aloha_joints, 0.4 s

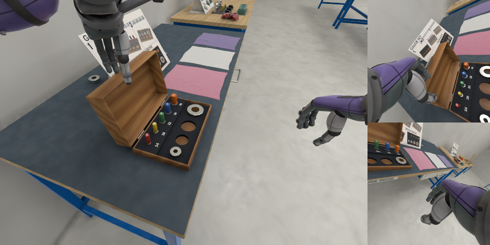R joints 55 87 -28 125 69 -58 32, 456 -325 964, 0 0 -100, 99 17 0, 41, tips 15 19 125, 21 75 125, 4 74 126, -12 75 122. L joints 139 39 -93 110 72 -99 95, 532 141 1091, 0 0 -100, -88 -48 0, 47, tips 15 -16 124, 21 -78 125, 4 -78 125, -12 -78 122. Torso joints 406. Base. Head 0 46. Camera 176 0 1287, 70 0 -72, 0 -100 0
[2.422, 0.682, -1.627, 1.921, 1.250, -1.727, 1.663, 0.49, 0.015, -0.016, 0.124, 0.021, -0.078, 0.125, 0.004, -0.078, 0.125, -0.012, -0.078, 0.122, 0.968, 1.527, -0.487, 2.185, 1.206, -1.015, 0.557, 0.42, 0.015, 0.019, 0.125, 0.021, 0.075, 0.125, 0.004, 0.074, 0.126, -0.012, 0.075, 0.122, 0.406, 0.000, 0.000, 0.000, 0.001, 0.799]

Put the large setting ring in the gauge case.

[2.404, 0.895, -1.622, 1.883, 1.203, -1.612, 1.387, 0.49, 0.015, -0.016, 0.124, 0.021, -0.078, 0.125, 0.004, -0.077, 0.125, -0.012, -0.077, 0.122, 0.967, 1.526, -0.487, 2.185, 1.205, -1.016, 0.557, 0.42, 0.015, 0.019, 0.125, 0.021, 0.075, 0.125, 0.004, 0.074, 0.126, -0.012, 0.075, 0.122, 0.406, 0.000, 0.000, 0.000, 0.001, 0.797]
